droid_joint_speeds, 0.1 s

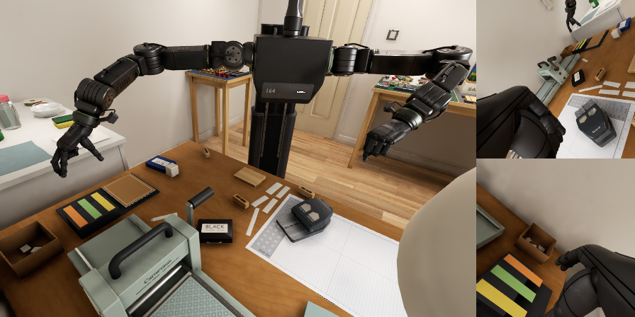R joints 17 88 -27 83 66 -50 43, 472 -620 153, 1 3 -100, 79 -61 -1, 81, tips 13 -11 103, 20 89 104, 6 90 105, -8 34 56, -18 33 50. L joints 104 65 -113 114 116 -34 -33, 480 162 212, 8 -18 -98, -40 89 -20, 0, tips 18 -37 68, 14 -40 105, 5 -37 63, -9 -34 56, -19 -32 50. Torso joints 686. Base. Camera 999 -198 520, -85 2 -53, 0 100 4

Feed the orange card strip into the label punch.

[0.03, -0.02, 0.00, -0.06, 0.03, 0.00, -0.08, 0.00, 0.000, 0.000, 0.000, 0.000, 0.000, 0.000, 0.000, 0.000, 0.000, 0.000, 0.000, 0.000, 0.000, 0.000, 0.000, 0.00, 0.00, 0.00, 0.00, 0.00, 0.00, 0.00, 1.00, 0.000, 0.000, 0.000, 0.000, 0.000, 0.000, 0.000, 0.000, 0.000, 0.000, 0.000, 0.000, 0.000, 0.000, 0.000, 0.000, 0.000, 0.000, 0.00]
